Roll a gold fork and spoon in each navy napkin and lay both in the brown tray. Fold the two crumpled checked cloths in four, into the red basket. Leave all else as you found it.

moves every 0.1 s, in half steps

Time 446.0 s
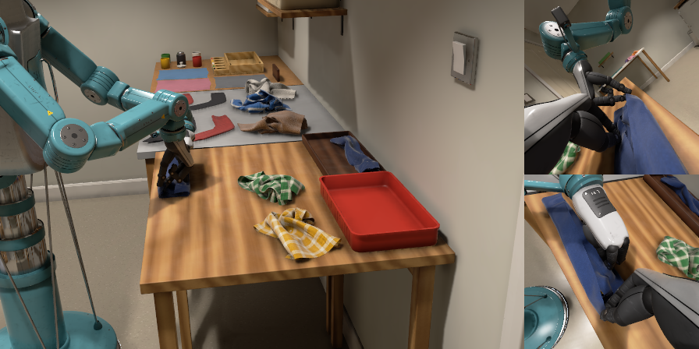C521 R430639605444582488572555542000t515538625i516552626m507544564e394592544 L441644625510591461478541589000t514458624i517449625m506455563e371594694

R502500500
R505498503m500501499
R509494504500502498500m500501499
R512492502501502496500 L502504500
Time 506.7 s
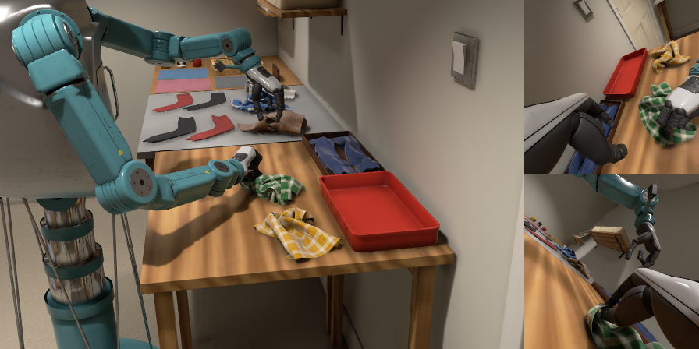C521 R488641622533571563533429562000t515539625i516554626m506544574e429606518 L499607640500600500412500547021t515478624i515428625m506456574e420568694

Rt500506500i501494499
Rt500507499i501493498
Rt500505498i501495498
Rt501509497i502490497m500500498
Rt501513495i502486495m500500497
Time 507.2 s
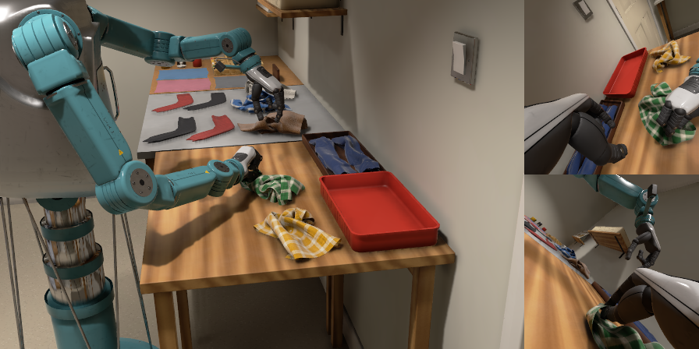C521 R488641622533571563533429563000t515540625i516554626m506544574e429606518 L499607640500600500412500547021t515478624i515428625m506456574e420568694

Rt501514495i502485495
Rm500500497
Rm500500497
Rm500500497
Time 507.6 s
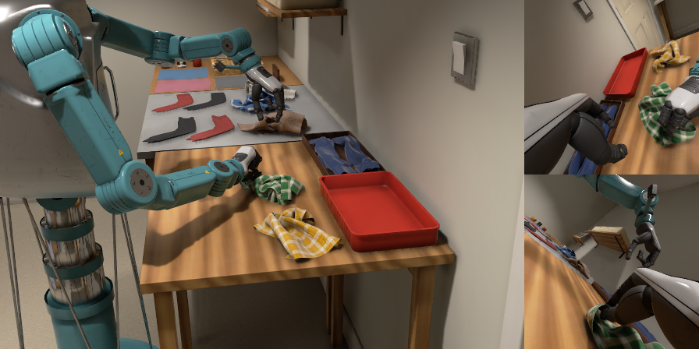C521 R488641622533571563533429563000t515539625i517552626m506544569e429606518 L499607640500600500412500547021t515478624i515428625m506456574e420568694

Rm500500497
R500498500m500500497
R498488498m500500497
R497476497m500500497
R495468497m500500497
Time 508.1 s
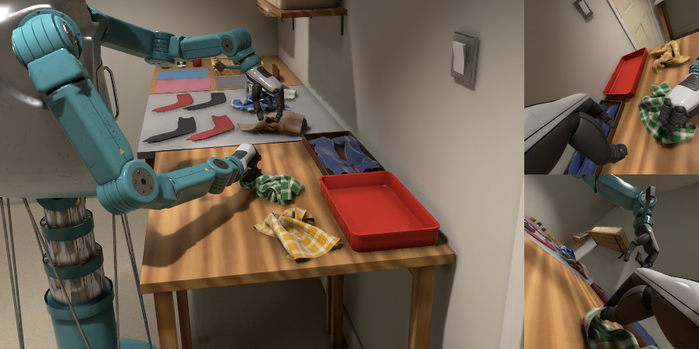C521 R488638622533571562533429563000t515539625i517552626m506544565e430605516 L499607640500600500412500547021t515478624i515428625m506456574e420568694

R495468497m500501498
R497468497498502502500m500501498
R497468495495504503500
R495468495495506505500
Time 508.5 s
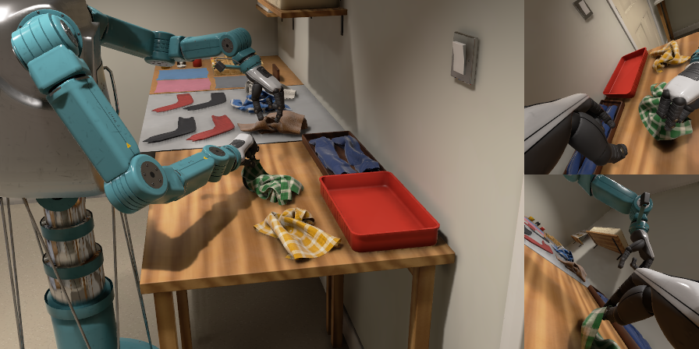C521 R487631621534572561535431563000t515539625i517552626m506545563e436601511 L499607640500600500412500547021t515478624i515428625m506456574e420568694

R495468497493506505500
R495468497493506505500
R495470495493506505500e540464486
R495468495493506505500e539466490
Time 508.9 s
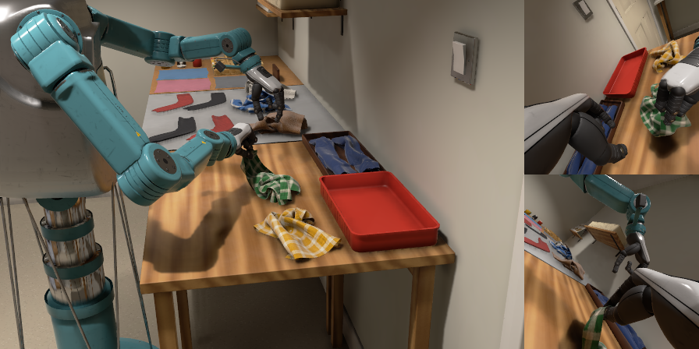C521 R486625620534576555540435565000t515539625i517552626m506545563e444594507 L499607640500600500412500547021t515478624i515428625m506456574e420568694

R497470495493506505500
R496484499
R498494500498500502500
hold
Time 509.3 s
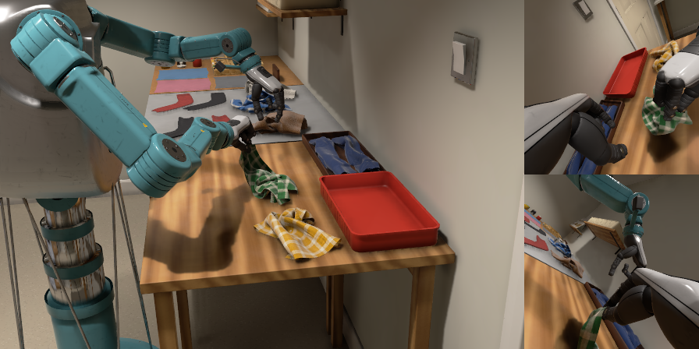C521 R485621619534579552543438566000t515539625i516552626m506545563e449591506 L499607640500600500412500547021t515478624i515428625m506456574e420568694

hold
hold
hold
R501478494500502500500 L492498508499500496500
R505456489500504500500 L482498515497498493500
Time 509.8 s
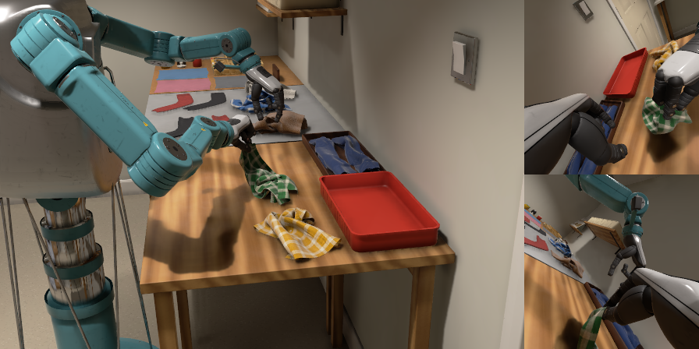C521 R485620619533579551543439566000t515539625i516552626m506545563e449590506 L499607640500600499412501547021t515478624i515428625m506456574e419568695

R506446489500506500500 L480496518495498493500
R507446487500506500500 L480496518495498493500
R507446487500504500500 L480498516496498491500
R507448487500504500500 L480498516496498491500
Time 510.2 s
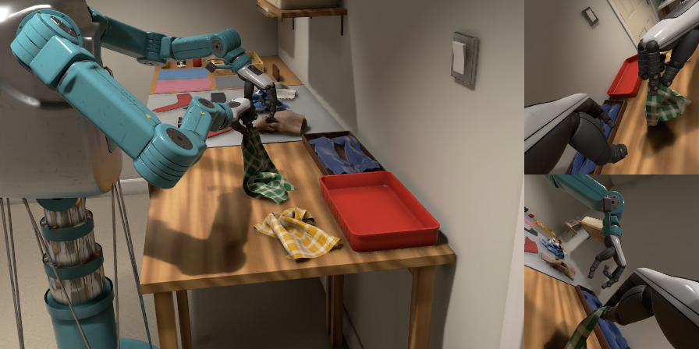C521 R487607616535579550546439564000t515539625i516552626m506545563e453585503 L494606644507600496411508545021t515478624i515428625m506456574e412569700

R507448487500506500500e519470490 L480498516495498493500
R507446487500506500500 L480498518495498493500
R507446487500506500500 L480496518496498491500
R507448487 L480496516496500491500
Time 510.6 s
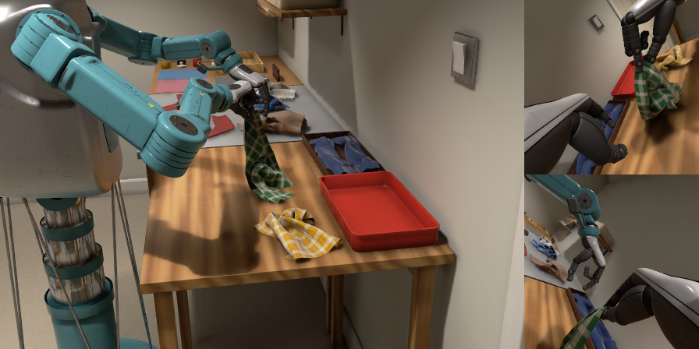C521 R489596613538579548549439562000t515539625i516552626m506545563e457578501 L490606648514599493411515544021t515478624i515428625m506456574e404568704

R506448489500504500500 L480498516497500493500
R507446487500506500500 L480498516497498493500
R507446487500506500500e517470496 L481498510496498491500
R505448487500506500500e517468496 L483498502496498491500
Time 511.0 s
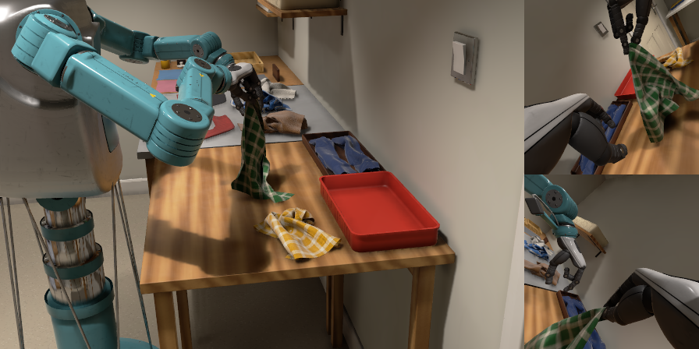C521 R490584610539579547551439560000t515539625i516552626m506545563e460572500 L486605651520598491412522543021t515478624i515428625m506456574e397568708

R505448487500506500500e515468497 L484498497496498491500
R507446487500506500500 L484496497496498491500
R507446487500506500500 L484498499496498491500
R505448487500506500500 L484498499494498490500
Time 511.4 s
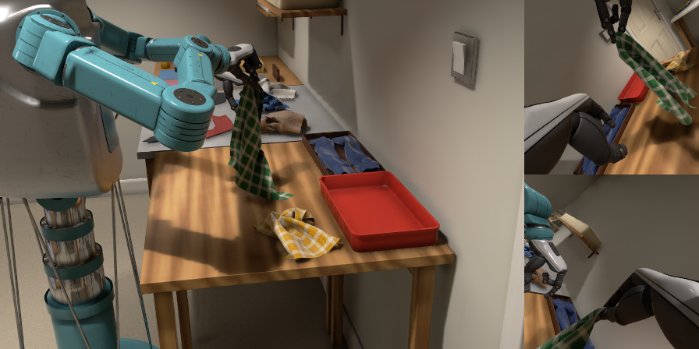C521 R491573607541579545554439558000t516539625i516552626m506545563e463566499 L483604650527596488413529540021t515478624i515428625m506456574e392568709

R505448487500506500500 L484498497494500490500
R505448487500506500500 L484498497496498491500
R507446487500506500500 L484498497496498491500
R507446487500506500500e513462499 L484498499496498491500
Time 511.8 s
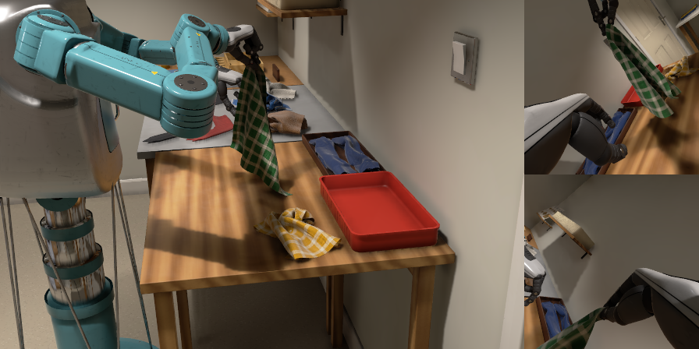C521 R492561604543579544556439556000t516539625i516552626m506545563e465560499 L480604649534593485415537538021t515478624i515428625m506456574e386569711

R505446487500506500500e511460498 L484498499496498489500
R505448487500506500500e508464500 L484498497496498489500
R505446487500506498500 L484498497496498491500
R507448487500506500500 L484498497496500491500
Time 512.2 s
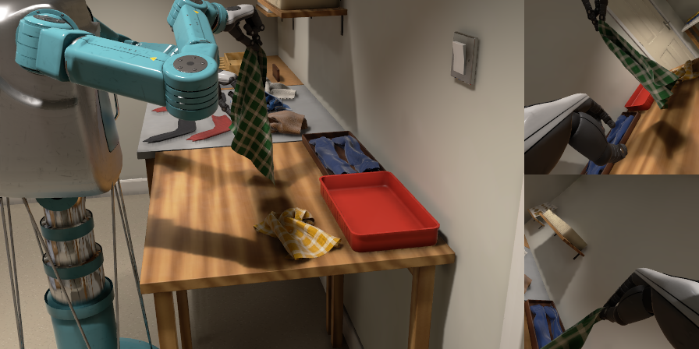C521 R494550601545579542558438553000t516539625i516552626m506545563e467552499 L477603648541590483418544536021t515478624i515428625m506456574e380569711

R507448487500506500500 L486498499496498491500
R505450487500506500500 L486498499496498491500
R504468493 L490500498
hold
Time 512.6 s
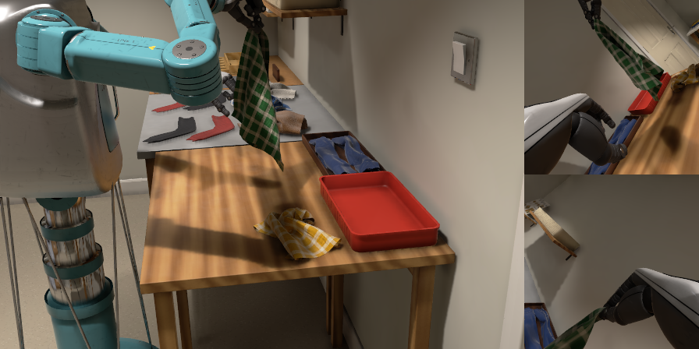C521 R495540599547579540560438551000t516539625i516552626m506545563e469546500 L474602648546587481420550534021t515478624i515428625m506456574e376570711

hold
R500500500
hold
hold
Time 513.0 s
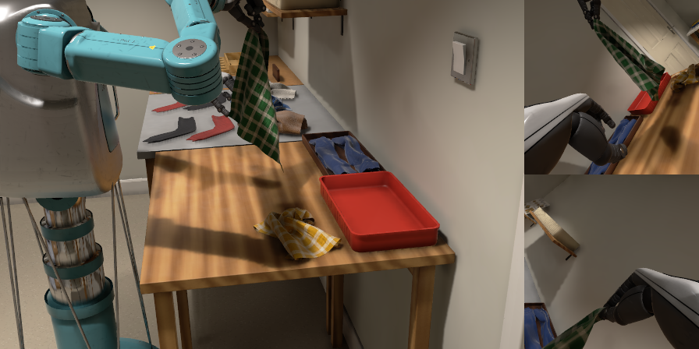C521 R495540599547579540560438551000t516539625i516552626m506545563e469546500 L474603648546587481420550534021t515478624i515428625m506456574e376570711

hold
hold
hold
hold
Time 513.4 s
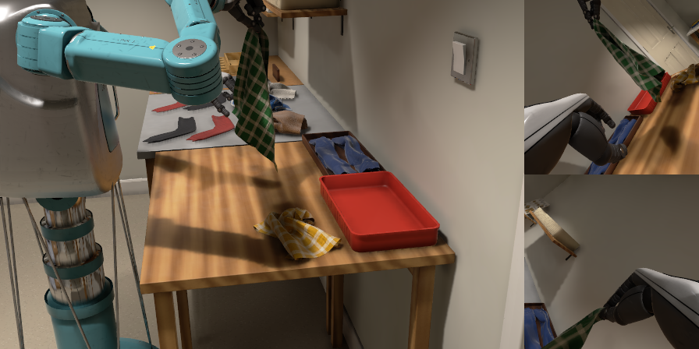C521 R495540599547579540560438551000t516539625i516552626m506545563e469546500 L474603648546587481420550534021t515478624i515428625m506456574e376570711

hold
hold
hold
hold
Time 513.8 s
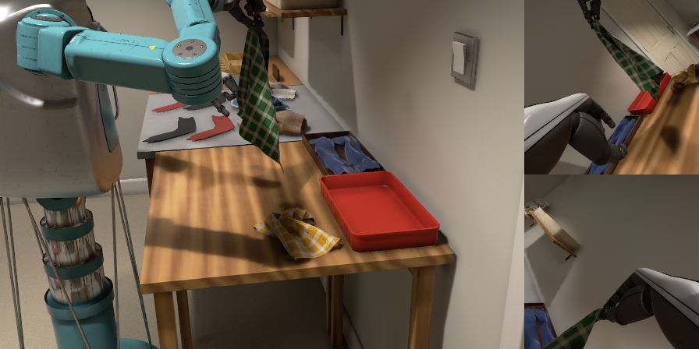C521 R495540599547579540560438551000t516539625i516552626m506545563e469546500 L474603648546587481420550534021t515478624i515428625m506456574e376570711

hold
hold
hold
hold
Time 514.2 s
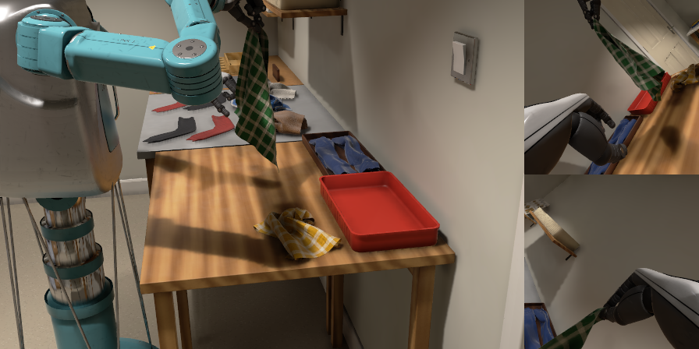C521 R495540599547579540560438551000t516539625i516552626m506545563e469546500 L474603648546587481420550534021t515478624i515428625m506456574e376570711

hold
hold
hold
hold
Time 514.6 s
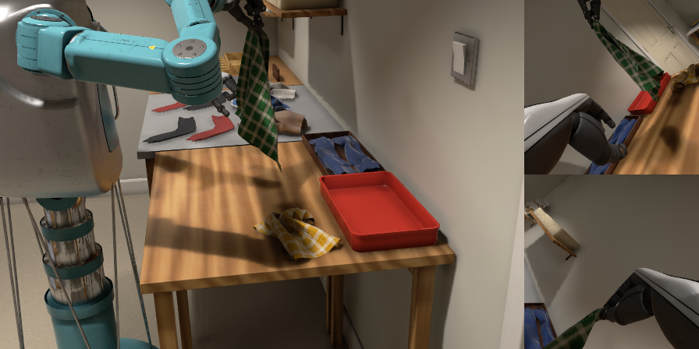C521 R495540599547579540560438551000t516539625i516552626m506545563e469546500 L474603648546587481420550534021t515478624i515428625m506456574e376570711

hold
hold
hold
hold
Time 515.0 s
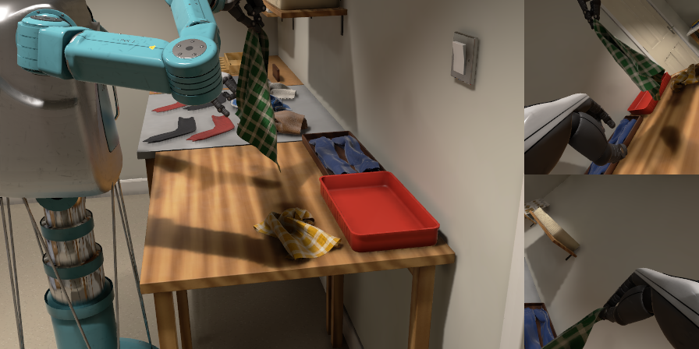C521 R495540599547579540560438551000t516539625i516552626m506545563e469546500 L474603648546587481420550534021t515478624i515428625m506456574e376570711

hold
hold
hold
hold
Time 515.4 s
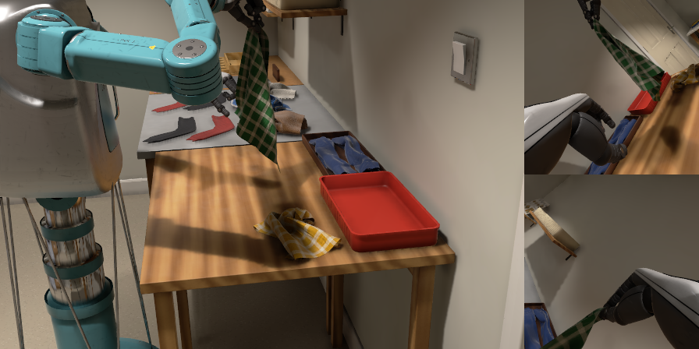C521 R495540599547579540560438551000t516539625i516552626m506545563e469546500 L474603648546587481420550534021t515478624i515428625m506456574e376570711

hold
hold
hold
hold
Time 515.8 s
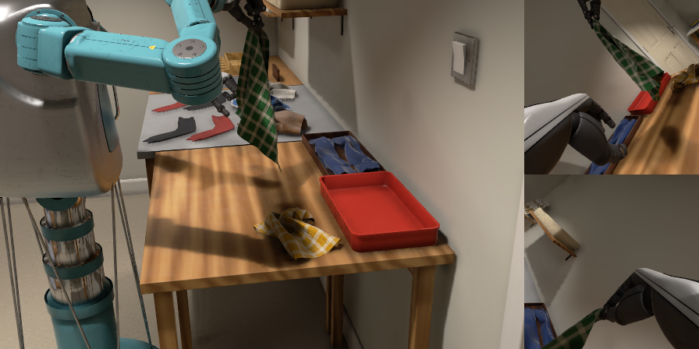C521 R495540599547579540560438551000t516539625i516552626m506545563e469546500 L474603648546587481420550534021t515478624i515428625m506456574e376570711

hold
hold
hold
hold
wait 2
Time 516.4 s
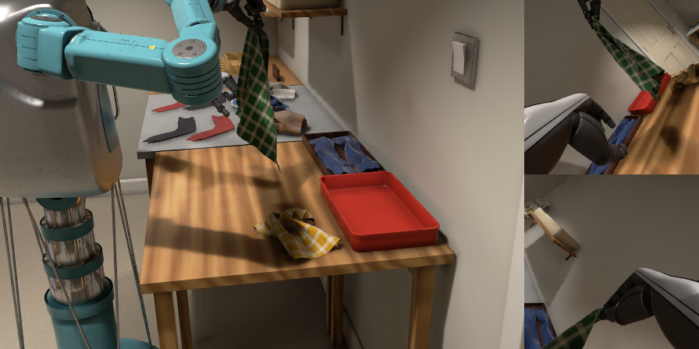C521 R495540599547579540560438551000t516539625i516552626m506545563e469546500 L474603648546587481420550534021t515478624i515428625m506456574e376570711

hold
hold
hold
L500498500498500502500
L501496494487500503500t500499500i500502500
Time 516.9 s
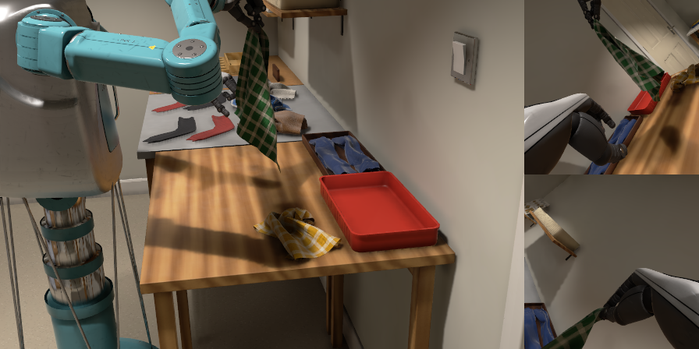C521 R495540599547579540560438551000t516539625i516552626m506545563e469546500 L474602648546587480420550533021t515478624i515428625m506456574e376570711

L505494489478498507500t501493499i501507499m500500499
L505494485473498510500t500499500i500501500m501500500
L506494483471498512500t500492499i500507499m500500499
L504494482471498512500t499502501i499498501m500500501
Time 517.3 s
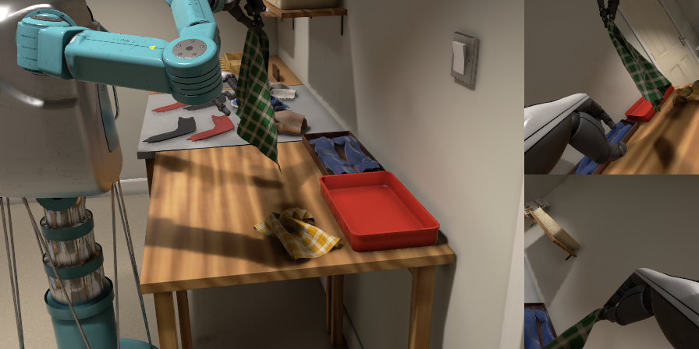C521 R495540599547579540560438551000t516539625i516552626m506545563e469546500 L475601644540585465416549523015t515474624i516432625m506456574e377571711

L505494485471498512500t500502501
L505494485471498510500
L505494485471498510500i500499500
L503496484471498512500
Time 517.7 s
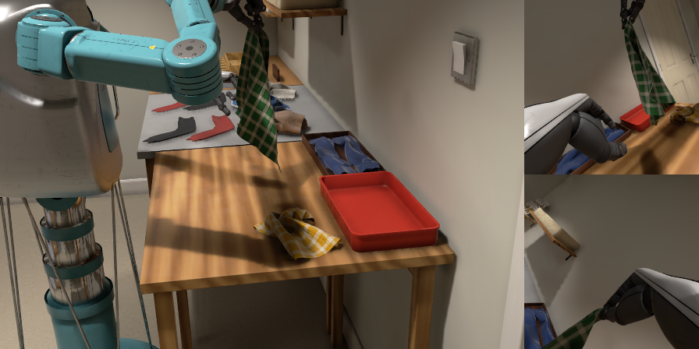C521 R495540599547579540560438551000t516539625i516552626m506545563e469546500 L476600640534578447412546511018t515476625i515430626m506456574e379572710

L503496484473498512500
L503496484473498510500
L506494483471498510500
L505496485471498512500
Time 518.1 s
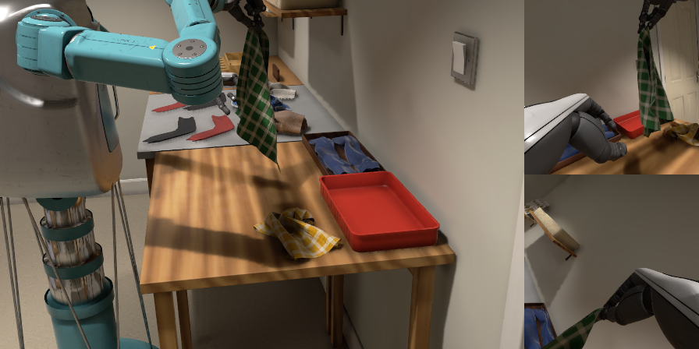C521 R495540599547579540560438551000t516539625i516552626m506545563e469546500 L476598636528568432408539501018t515476625i515430626m506456574e381573709

L503496484471498512500
L503496484471498510500
L504496482473498510500
L504496482473498510500
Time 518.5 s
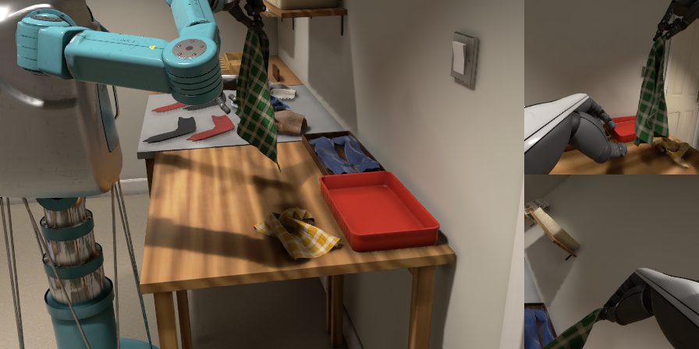C521 R495540599547579540560438551000t516539625i516552626m506545563e469546500 L477597632524554420405530492018t515476625i515430626m506456574e382574708

L504498482471498512500
L503498484471496512500
L504496482473496510500
L504496482473498510500
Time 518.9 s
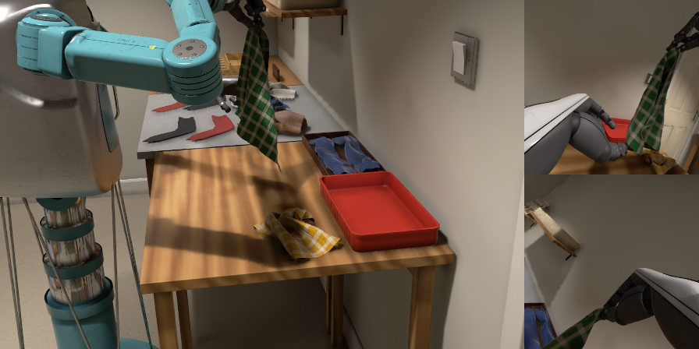C521 R495540599547579540560438551000t516539625i516552626m506545563e469546500 L478595628522538410403520485018t515476625i515430626m506456574e384576707

L504498482471498512500
L503498484471498512500
L502498482471498510500
L504496482473498510500
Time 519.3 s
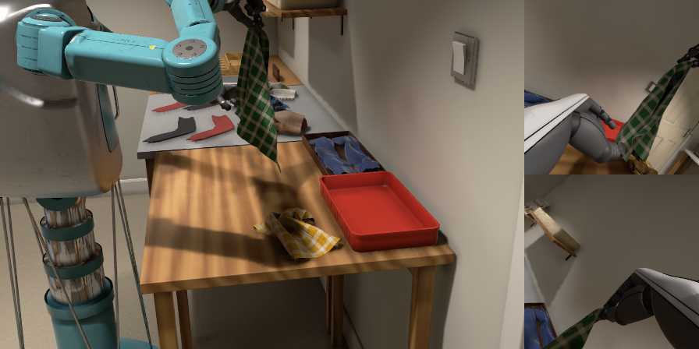C521 R495540599547579540560438551000t516539625i516552626m506545563e469546500 L478594624521520404402508480018t515476625i515430626m506456574e389574707

L502496482473498510500
L501498488482498506500
L501500496
hold
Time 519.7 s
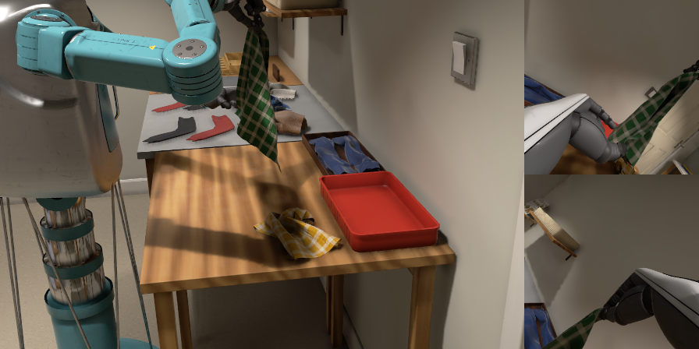C521 R495540599547579540560438551000t516539625i516552626m506545563e469546500 L479593621521508403402500479018t515476625i515430626m506456574e390575706

hold
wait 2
L502500490
L504502480e494534480
L506502473500502500500e485560464
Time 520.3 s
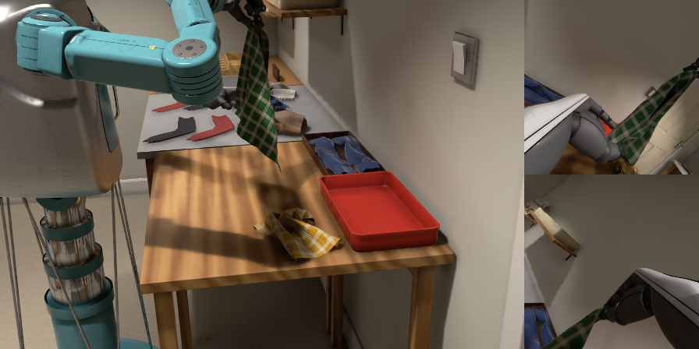C521 R495540599547579540560438551000t516539625i516552626m506545563e469546500 L479593619521508403402500479018t515476625i515430626m506456574e390579704

L505502479e472576449
L503502484e474564451
L504502482e488540462
L507502479e499530469
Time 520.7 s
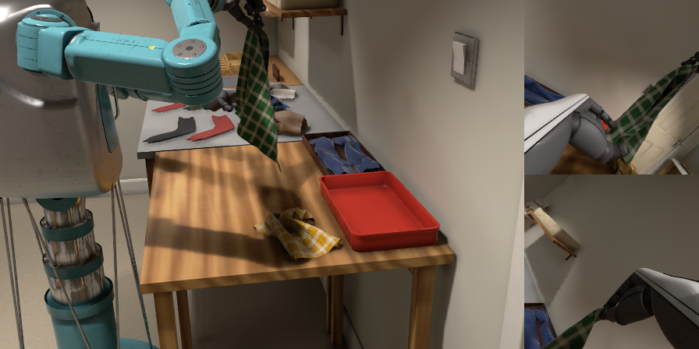C521 R495540599547579540560438551000t516539625i516552626m506545563e469546500 L480594615520508402402500479018t515476625i515430626m506456574e386591695

L506502481e500526473
L503502488e500516484
Le499504494
hold
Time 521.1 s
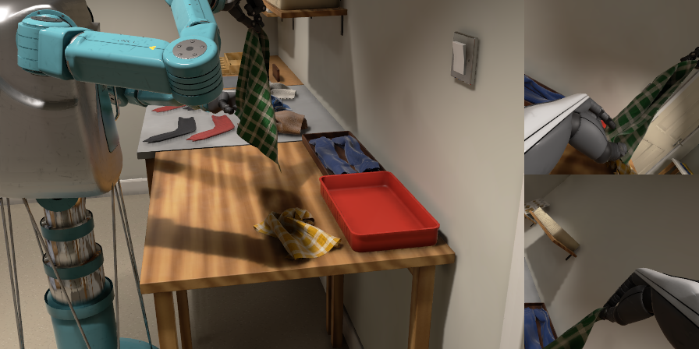C521 R495540599547579540560438551000t516539625i517552626m506545563e469546500 L481594612521508402402500479018t515476625i515430626m506456574e386595691

hold
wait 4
Lt500494500i500506500
hold
Lt500494500i500506500
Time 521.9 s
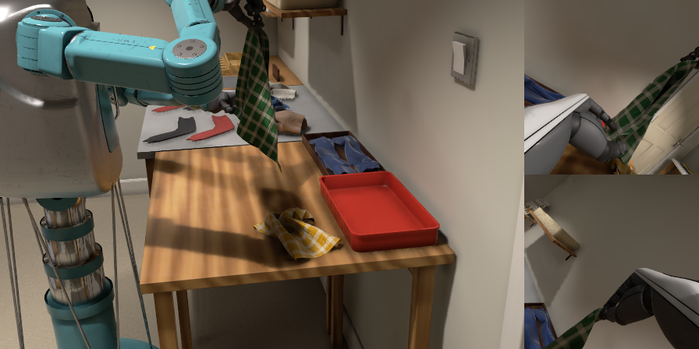C521 R495540599547579540560438551000t516539625i517552626m506545563e469546500 L481594612521508402402500479012t515472625i515434626m506456574e386595691

Lt500495500i500506500
Lt500495500i500506500
Lt500495500i501506500
Lt500495500i501507500
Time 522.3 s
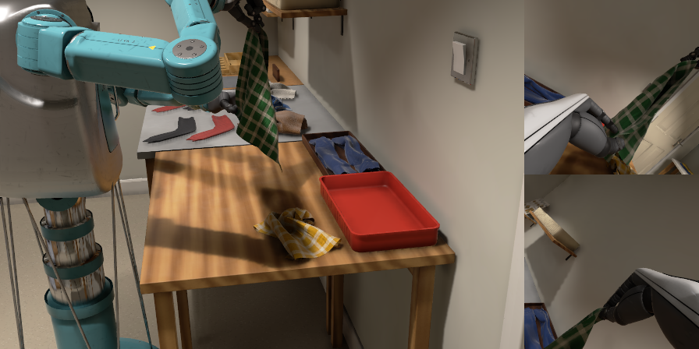C521 R495540599547579540560438551000t516539625i517552626m506545563e469546500 L481594612521508402402500479003t516467625i516441626m506456574e386595691

Lt500495500i501506500
Lt499495500i500507500
Lt500494500i501507499
Lt500494499i501507498
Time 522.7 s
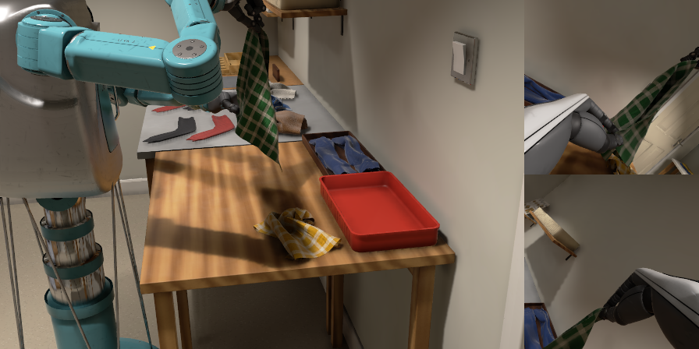C521 R495540599547579540560438551000t516539625i517552626m506545563e469546500 L481594612521508403402500479000t515462625i516447626m506456574e386595691

Lt500493499
Lt500495499i500503499
Lt500493498i501508498m500500499
Lt501489496i502512496m500500497
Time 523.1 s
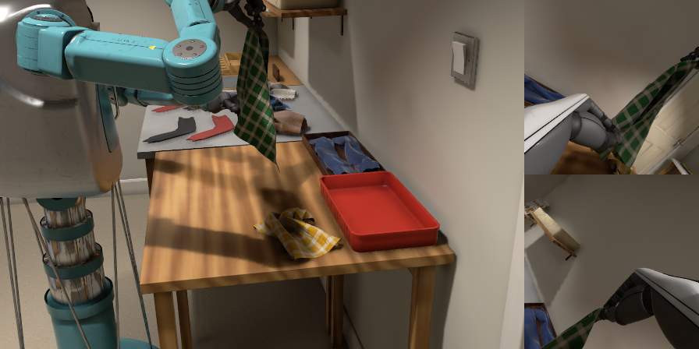C521 R495540599547579540560438551000t516539625i517552626m506545563e469546500 L481594612521508402402500479000t515460625i516446626m506456574e386595691

Lt501487495i502515495
Li502513495m500500497
Lt500484495i502513495m500500497
Lm500500497
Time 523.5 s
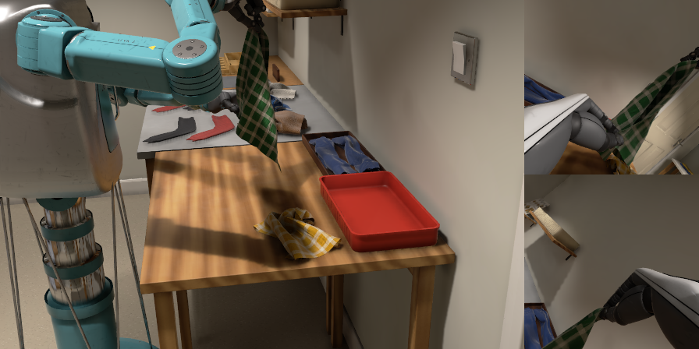C521 R495540599547579540560438551000t516539625i517552626m506545563e469546500 L481594612521508402402500479000t516462625i517449626m506456571e386595691

Lm500500497
Lm500500497
Lm500500497
Lm500500497
Lm500500497
Lm500500497
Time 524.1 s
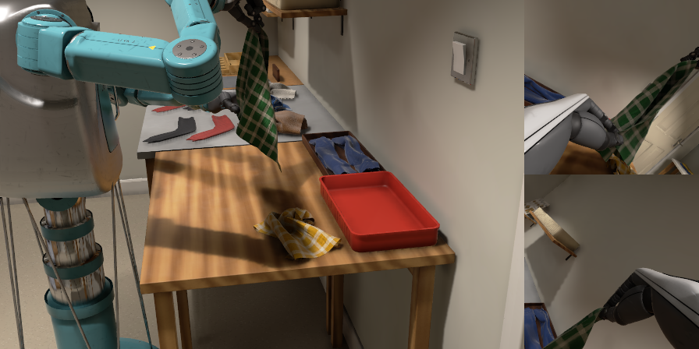C521 R495540599547579540560438551000t516539625i517552626m506545563e469546500 L481594612521508402402500479000t516461626i516448626m506456565e386595691

Lm500499498
hold
hold
R501504494500504502500 L498496508508498500500
R502510490497508503500 L499494516518496500500
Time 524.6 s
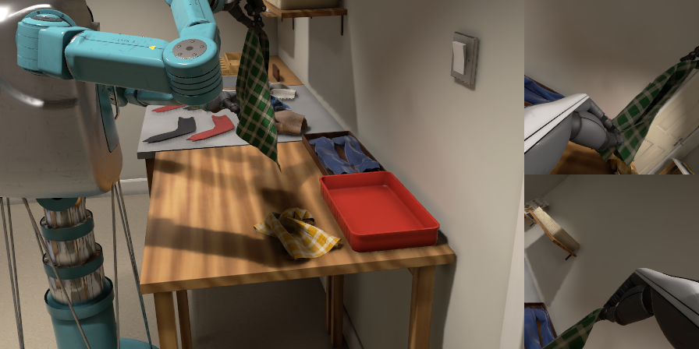C521 R495540598547579540561439550000t516539625i516552626m506545563e469546500 L481594613521510403402501479000t516461626i516448626m506455563e385595690

R503512488497510503500 L498494520520494500500
R504512491497508503500 L500494520520494500500
R505514489497508505500 L500492520520494500500
R503514488497510505500 L500492520520494500500
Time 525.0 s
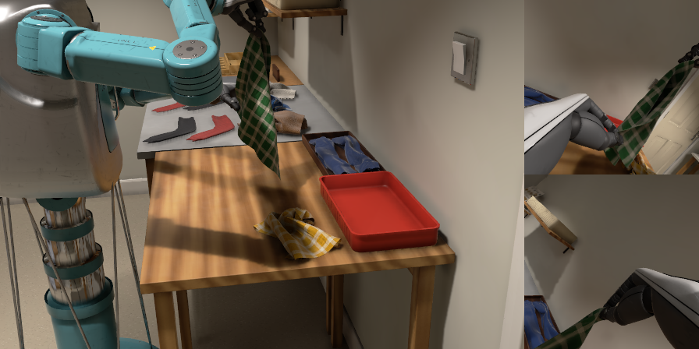C521 R496543596547581535566442547000t516539625i516552626m506545563e469546500 L481593617525526407403504475000t516461626i516448626m506455563e382597688

R501514488497510505500 L498492520520494500500
R503516488497508503500 L498490520520494500500
R503518488499508504500 L500488520520494500500
R503518486499508506500e498498498 L500488520520496500500
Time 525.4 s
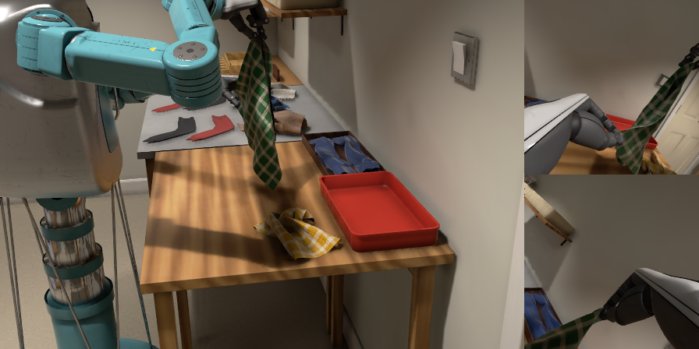C521 R496547593546583530571445544000t516539625i516552626m506545563e469547500 L481591622529539413404508472000t516461626i516448626m506455563e381597689

R503516488497508505500e499496494 L500488520521496498500
R501516488497508503500 L500486520521496498500
R500520490497508503500 L500486518520494500500
R500520490497508503500 L500486518520494500500
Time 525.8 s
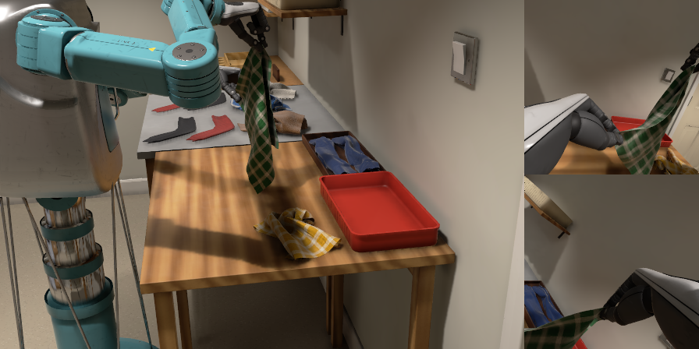C521 R496551590545585526575448540000t516539625i516552626m506545563e468548499 L481589627532552421406513470000t516460625i517448626m506455563e383595691

R502520490499508504500 L500484518520494500500
R500520490499508504500 L500484518520496500500
R500520490497508503500 L500484516520496500500
R499520494497508503500 L503484515520494500500
